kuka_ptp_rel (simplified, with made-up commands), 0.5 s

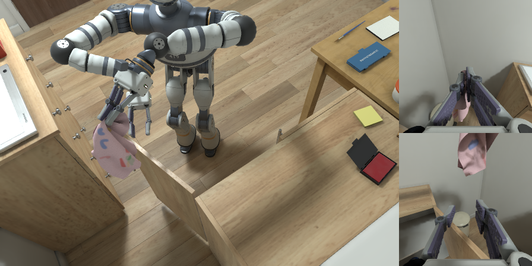R joints 121 27 65 132 11 82 112, 484 -23 937, 93 25 -25, 26 -97 -1, 44. L joints 144 22 81 79 76 44 49, 611 4 1207, 86 -40 -31, -42 -91 0, 3. Torso joints 409. Camera 1015 395 1866, -50 -19 -84, -20 97 -10

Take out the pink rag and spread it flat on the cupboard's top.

R: PTP_REL {A1 -0.55, A2 -0.99, A3 -0.04, A4 0.68, A5 -0.26, A6 3.84, A7 0.81}
L: PTP_REL {A1 0.06, A2 -0.07, A3 -0.02, A4 0.02, A5 -0.04, A6 0.03, A7 0.13}
L: GRIP(4.7)
